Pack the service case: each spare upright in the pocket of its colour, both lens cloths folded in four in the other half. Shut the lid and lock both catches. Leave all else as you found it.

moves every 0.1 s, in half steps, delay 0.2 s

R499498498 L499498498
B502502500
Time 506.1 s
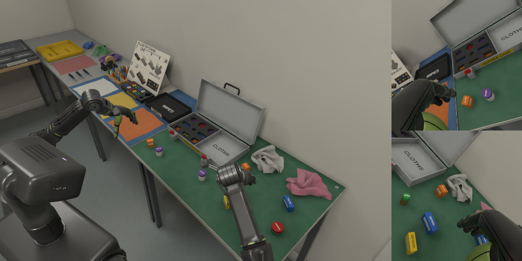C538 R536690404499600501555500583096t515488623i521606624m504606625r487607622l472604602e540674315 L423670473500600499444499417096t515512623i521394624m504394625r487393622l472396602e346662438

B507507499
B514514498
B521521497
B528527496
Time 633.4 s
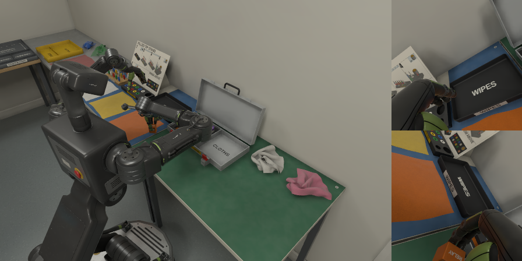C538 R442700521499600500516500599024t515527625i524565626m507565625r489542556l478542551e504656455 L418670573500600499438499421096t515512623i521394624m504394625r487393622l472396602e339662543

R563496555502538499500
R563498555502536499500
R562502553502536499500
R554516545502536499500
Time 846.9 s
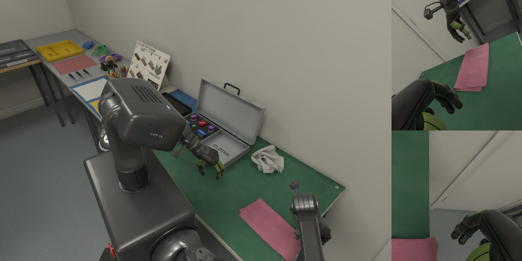C538 R595714372478598499597522508050t515514624i524579626m507579625r490540566l479539560e566670294 L513698431512599494408514536050t515485624i524421625m506421625r490460566l478461560e421627471

R497506490506526515500 L487498522499506496500
R499506490506526513500e499498498 L489498522498506494500
R497506490508526512500e504492493 L487498522498506494500e477510492
R499506490508526514500 L487500522496506495500
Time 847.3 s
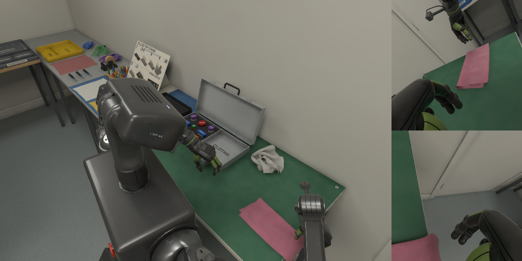C538 R595715371468594508594533490050t515514624i524579626m507579625r490540566l479539560e564672295 L511698437516598492410518539050t515485624i524421625m506421625r490460566l478461560e415627470

R499504490506526515500 L486500523497506497500
R497504490506526513500 L487498522498506494500
R497506490508526512500 L489498522498506494500
R497506488508526514500 L487498522498506494500
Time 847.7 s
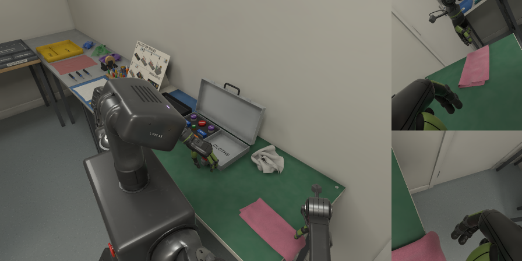C538 R594717369461590520587543474050t515514624i524579626m507579625r490540566l479539560e564671294 L508698442519598489412522543050t515485624i524421625m506421625r490460566l478461560e410629468

R497506488506526515500 L487498522498506494500
R497506488506526515500 L487498522499506496500
R497506490506526513500 L489498522499506496500
R497506490506526513500 L487500522498506494500
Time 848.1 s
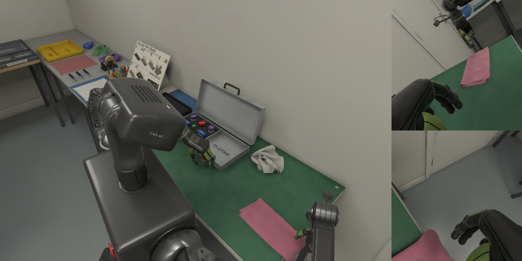C538 R594718368457584532575553460050t515514624i524579626m507579625r490540566l479539560e563673293 L506698447523596486415526546050t515485624i524421625m506421625r490460566l478461560e407629466

R495506491508526514500 L487500522498506494500
R495508489508526514500 L488498524498506494500
R497506488506526513500 L489498522498506494500
R497504490505524511500 L491498519497504497500
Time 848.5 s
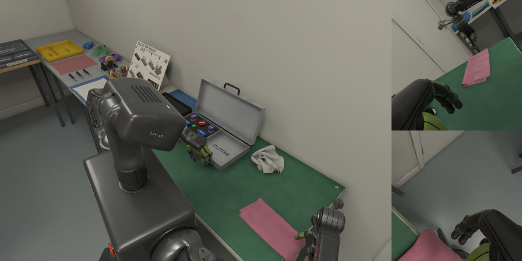C538 R593720367456578545560563450050t515514624i524579626m507579625r490540566l479539560e561675291 L504699452526595484418530549050t515485624i524421625m506421625r490460566l478461560e405629465

R496504493505520511500 L492498515497504497500
R498502494505514509500 L492498510
R498502494504510505500e492508502 L494498508499502498500
hold
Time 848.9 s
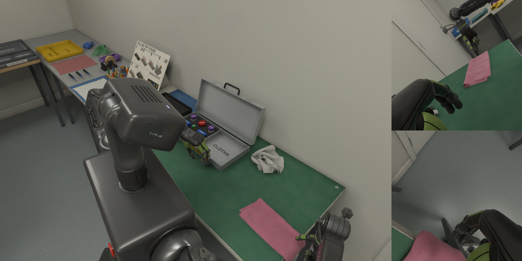C538 R593721366458572555545569444050t515514624i524579626m507579625r490540566l479539560e560677289 L502699456528594481421534551050t515485624i524421625m506421625r490460566l478461560e405629465

hold
R499498498500500500500
L499498498
hold
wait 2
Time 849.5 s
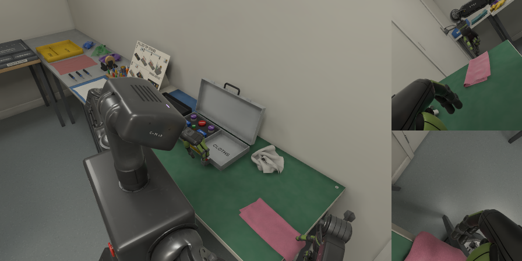C538 R592721365458571557542570443050t515514624i524579626m507579625r490540566l479539560e559678289 L501699457529594481422535552050t515485624i524421625m506421625r490460566l478461560e405629465

L501498496
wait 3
R498502499t500495500i500505500m500505500
R498506499
R498510499
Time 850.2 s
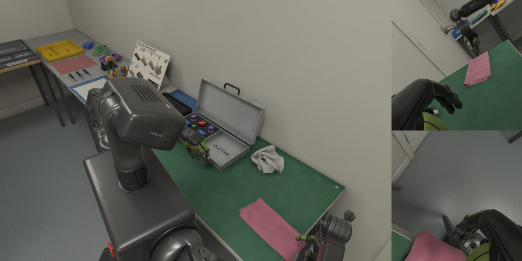C538 R592721366458571557542570443050t515514624i524579626m507579625r490540566l479539560e559678289 L502699457529594481422535552050t515485624i524421625m506421625r490460566l478461560e405629465

R498510499
R498510499
R498510501
R498510501
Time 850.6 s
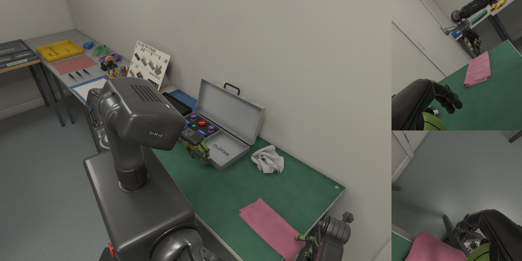C538 R592724366458571557542570443059t515510624i524584626m507584625r490540566l479539560e558678289 L502699457529594481422535552050t515485624i524421625m506421625r490460566l478461560e405629465

R498510499
R498510499
R498508499
R500508500
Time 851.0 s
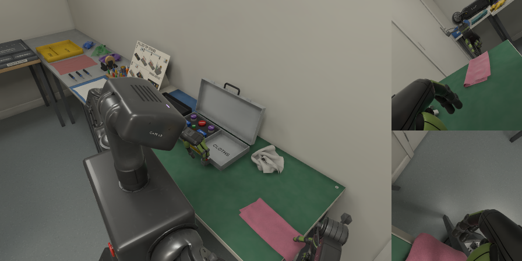C538 R592726366458571557542570443059t515510624i524584626m507584625r490540566l479539560e558679290 L502699457529594481422535552050t515485624i524421625m506421625r490460566l478461560e405629465

R498510501
R496508501
R496508501501500502500
R496508501
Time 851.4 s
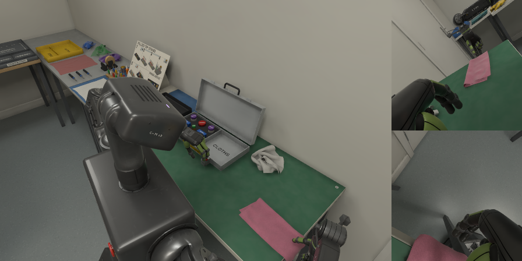C538 R591729367458571557542570443059t515510624i524584626m507584625r490540566l479539560e557679290 L502699457529594481422535552050t515485624i524421625m506421625r490460566l478461560e405629465

R497508503
R495506504
R493502504
R491500507
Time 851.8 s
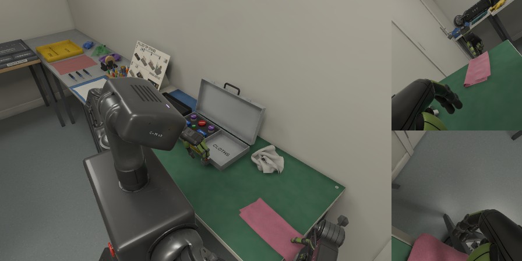C538 R591731368458571557542571443059t515510624i524584626m507584625r490540566l479539560e557680291 L502699457529594481422535552050t515485624i524421625m506421625r490460566l478461560e405629465

R491500507
R491500507
R491500507
R491500507
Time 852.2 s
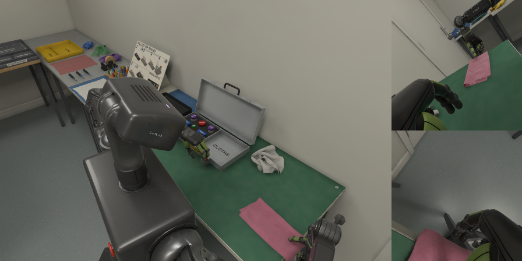C538 R589731369458571557542571443059t515510624i524584626m507584625r490540566l479539560e556681292 L502699457529594481422535552050t515485624i524421625m506421625r490460566l478461560e405629465

R491498507
R491498507
R493498506
R493498506
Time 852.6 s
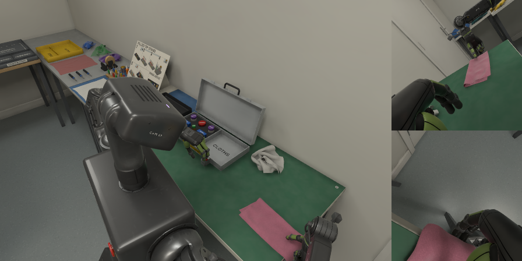C538 R587731371458571557542571443059t515510624i524584626m507584625r490540566l479539560e556681293 L502699457529594481422535552050t515485624i524421625m506421625r490460566l478461560e405629465

R493498506
R493500506
R495498504
hold
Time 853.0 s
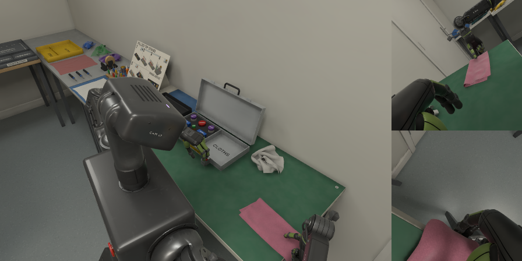C538 R586731373458571557542571443059t515510624i524584626m507584625r490540566l479539560e556682294 L502699457529594481422535552050t515485624i524421625m506421625r490460566l478461560e405629465

hold
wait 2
R499494496
R499490496
R499488498
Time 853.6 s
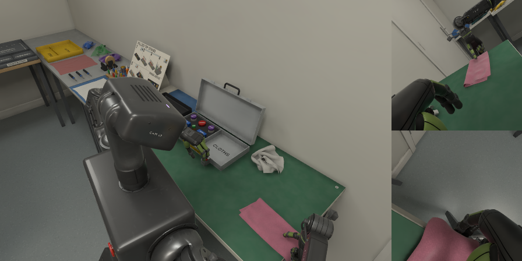C538 R586731373458571557542571443059t515510624i524584626m507584625r490540566l479539560e556682294 L502699457529594481422535552050t515485624i524421625m506421625r490460566l478461560e405629465

R499488498502500499500
R499486498
R499486496
R501486498
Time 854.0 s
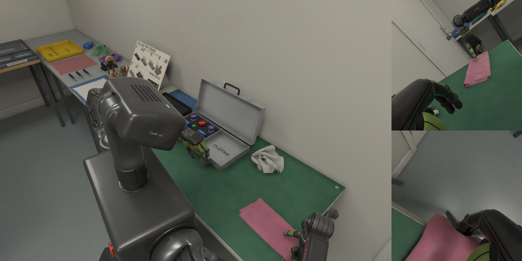C538 R585729373458570557542571443059t515510624i524584626m507584625r490540566l479539560e556681294 L502699457529594481422535552050t515485624i524421625m506421625r490460566l478461560e405629465

R501486498e499502504
R499486498
R497488497
R499488498
